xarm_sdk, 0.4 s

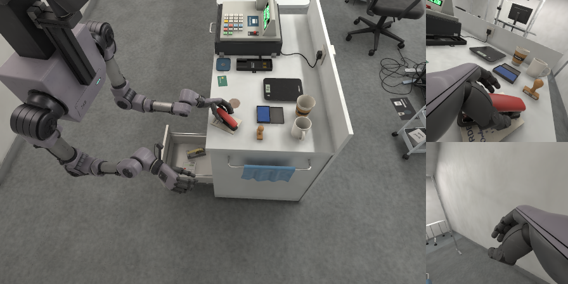R 521 -179 927, 82 27 -51, 49 -79 38, 20, tips 15 29 124, 22 64 125, 5 64 126, -12 65 122, -32 66 110. L 567 244 807, 70 -43 -57, -53 -85 0, 60, tips 15 -9 125, 24 -84 126, 5 -84 125, -14 -84 122, -36 -85 110. Base. Camera 733 -558 1888, -15 50 -85, 97 23 -4
right.set_servo_cartesian([521.2, -179.3, 927.5, 143.2, -50.9, 62.0])
right.set_gripper_position(176)
right.move_thumb(14.7, 29.2, 124.2)
right.move_index(22.0, 64.0, 125.0)
right.move_middle(5.0, 64.3, 125.5)
right.move_ring(-12.3, 64.7, 121.7)
right.move_little(-32.0, 65.8, 109.6)
left.set_servo_cartesian([566.6, 244.0, 807.0, -179.9, -55.1, -31.7])
left.set_gripper_position(534)
left.move_thumb(15.5, -8.8, 124.7)
left.move_index(23.9, -84.0, 125.6)
left.move_middle(5.0, -84.1, 125.4)
left.move_ring(-14.1, -84.2, 121.6)
left.move_little(-36.0, -85.0, 109.6)
base.move(0.0, 0.0, 0.0)

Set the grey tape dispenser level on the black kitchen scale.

right.set_servo_cartesian([486.2, -181.7, 889.0, 153.2, -54.5, 52.7])
right.set_gripper_position(179)
right.move_thumb(14.6, 28.8, 123.8)
right.move_index(21.9, 64.2, 125.0)
right.move_middle(5.0, 63.9, 125.2)
right.move_ring(-11.9, 64.9, 121.8)
right.move_little(-32.1, 66.3, 109.5)
left.set_servo_cartesian([549.9, 254.7, 864.6, -180.0, -55.1, -31.2])
left.set_gripper_position(544)
left.move_thumb(15.5, -8.4, 124.7)
left.move_index(24.0, -84.2, 125.6)
left.move_middle(5.0, -85.1, 125.4)
left.move_ring(-14.1, -84.4, 121.6)
left.move_little(-36.0, -86.0, 109.6)
base.move(0.1, 0.1, 0.0)
